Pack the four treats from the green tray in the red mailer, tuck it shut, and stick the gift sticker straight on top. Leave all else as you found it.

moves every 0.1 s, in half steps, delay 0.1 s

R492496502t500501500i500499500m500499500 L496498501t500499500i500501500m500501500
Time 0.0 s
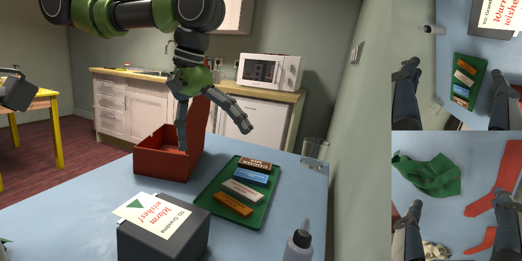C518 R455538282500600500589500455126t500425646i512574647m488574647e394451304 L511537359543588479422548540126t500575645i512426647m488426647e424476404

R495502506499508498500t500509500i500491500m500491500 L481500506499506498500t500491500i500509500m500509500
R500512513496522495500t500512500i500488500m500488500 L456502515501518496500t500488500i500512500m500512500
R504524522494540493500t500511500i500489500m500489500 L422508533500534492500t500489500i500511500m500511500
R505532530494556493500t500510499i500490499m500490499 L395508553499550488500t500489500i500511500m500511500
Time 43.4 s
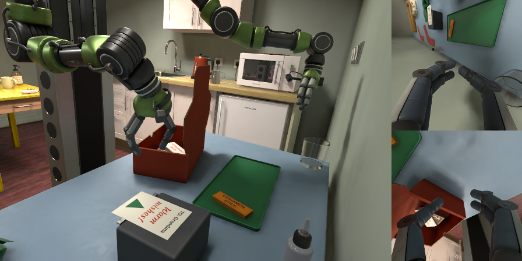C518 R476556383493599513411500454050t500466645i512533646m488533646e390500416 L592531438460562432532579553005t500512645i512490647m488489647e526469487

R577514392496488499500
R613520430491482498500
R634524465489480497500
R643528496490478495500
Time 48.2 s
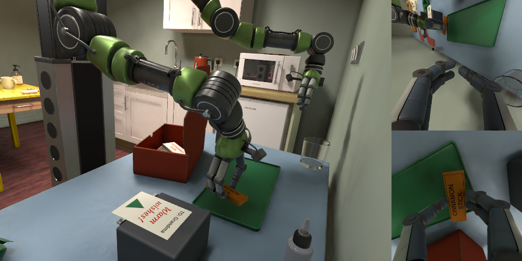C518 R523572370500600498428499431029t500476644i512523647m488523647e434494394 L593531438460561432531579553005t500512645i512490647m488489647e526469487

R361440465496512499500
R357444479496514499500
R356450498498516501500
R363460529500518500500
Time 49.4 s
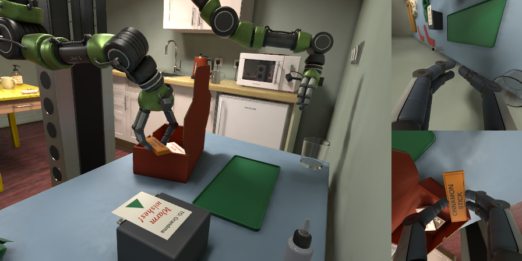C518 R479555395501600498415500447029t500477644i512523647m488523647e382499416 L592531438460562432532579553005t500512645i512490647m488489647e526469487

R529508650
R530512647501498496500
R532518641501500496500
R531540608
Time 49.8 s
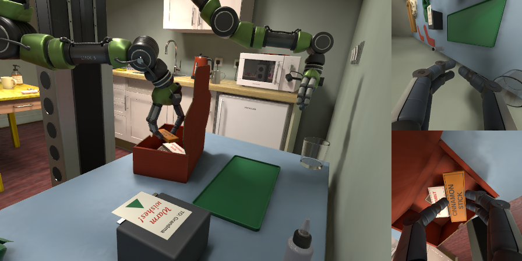C518 R483557419502600497416500446029t500477644i512523647m488523647e381499409 L592531438460562432532579553005t500512645i512490647m488489647e526469487

R528560569
R520566532
R510558512
R502548501
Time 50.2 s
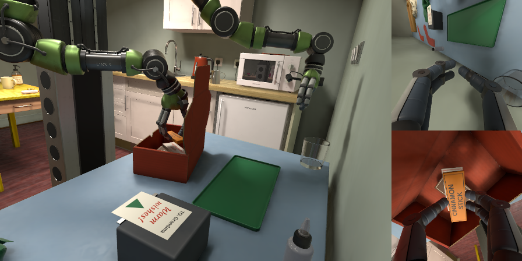C518 R488565434503600497416501446029t500477644i512523647m488523647e388500406 L592531438460562432532579553005t500512645i512490647m488489647e526469487

R500540500
R500526500
R498514501t500506499i500494498m500493498
hold
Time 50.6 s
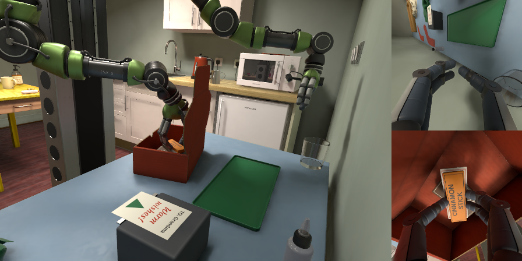C518 R489572434503600498416501446029t500477644i512523647m488523647e389500406 L592531438460562432532579553005t500512645i512490647m488489647e526469487

hold
hold
Rt500504499i500497499m500497499
Rt500501500i500501500m500500501
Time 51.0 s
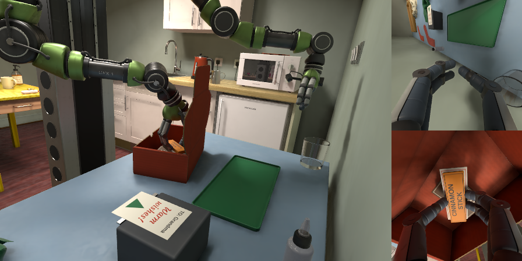C518 R489573434503600498416501446029t500476645i512522646m488522646e390500407 L592531438460562432532579553005t500512645i512490647m488489647e526469487

R498500499t500499500i500502500m500502500
Rt500497500i500503500m500503500
Rt500496500i500504500m500504500
Rt500494500i500506500m500507501
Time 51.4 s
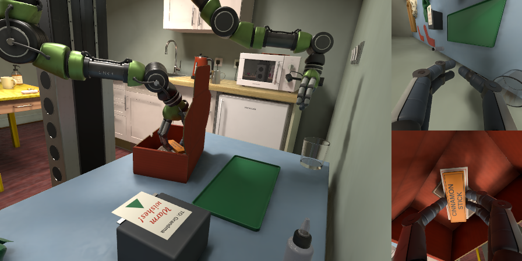C518 R489573434503600498416501446033t500474645i512524646m488523646e390500407 L592531438460562432532579553005t500512645i512490647m488489647e526469487

Rm500507501
Rt500497500i500504500
Rm500502500
hold
hold
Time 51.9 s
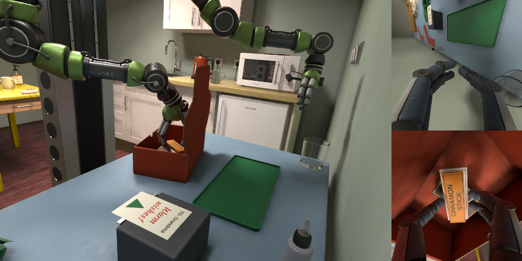C518 R489573434503600498416501446045t500469645i512530646m488530647e389500407 L592531438460562432532579553005t500512645i512490647m488489647e526469487

R498498501
R496482501
R494456502
R488432493498494499500t500508500i500492500m500492500
R482416480493484496500t500512500i500488500m500488500
R477422457486468494500m500488500
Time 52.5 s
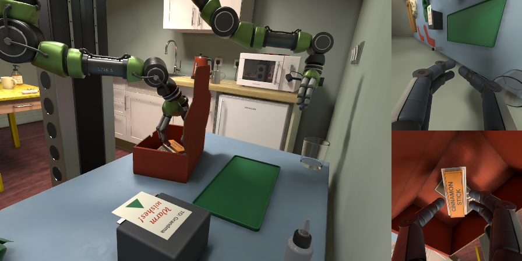C518 R488567434503600497416501446043t500470645i512530646m488529647e388500406 L592531438460562432532579553005t500512645i512490647m488489647e526469487

R476446430479450492500t500512500i500488500m500488500
R478468411474438489500t500506500i500495500m500495500
R481482399469432488500t500508497i500494498m500494498
R484484394466430485500t500502500i500497500m500497500
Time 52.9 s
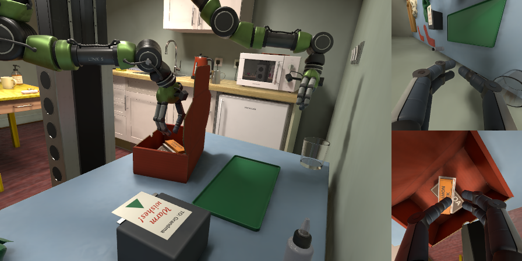C518 R485557424510599489431499428015t500484645i512516647m488516647e382499407 L592531438460561432532579553005t500512645i512490647m488489647e526469487

R485486392464428485500t500504500i500496500m500496500
R487484391464428485500t500501502m500497501
R490486393464430485500t500502500m500498500
R495486397464430485500t500513494i500489496m500489496
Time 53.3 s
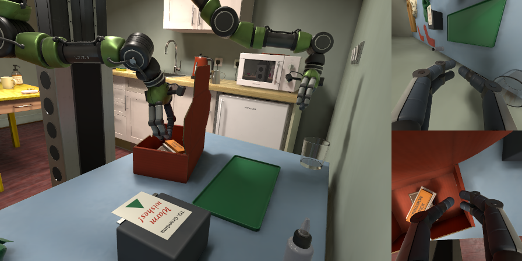C518 R484555406525594477464487408008t500487645i512513646m488512646e377498412 L592531438460562432532579553005t500512645i512490647m488489647e526469487

R503486401464430485500t500501500i500498500m500499500
R508486406464430485500t500506497i500496498m500495498
R515486408466430485500t500494503i500504502m500504502
R520486411466428483500
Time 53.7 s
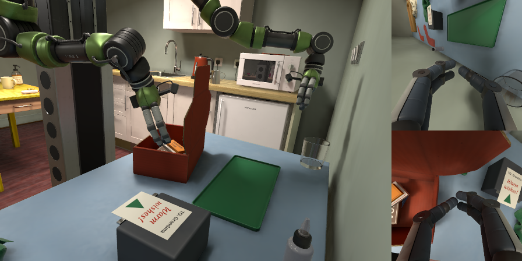C518 R484552389543586473500470405000t500493643i512508645m488507645e379498417 L592531438460562432532579553005t500512645i512490647m488489647e526469487

R525488414468428482500
R530488416468428484500
R532488418468428484500
R535488419468428484500
